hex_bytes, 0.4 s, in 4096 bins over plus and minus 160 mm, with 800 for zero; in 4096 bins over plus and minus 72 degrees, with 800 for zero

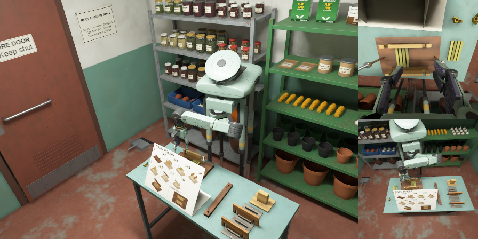R -89 1116 1455, 0 100 0, -78 0 62, 72. Base. Camera 2105, -5 53 85, 100 10 0

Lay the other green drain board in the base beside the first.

867C986C37F8802822673800800800
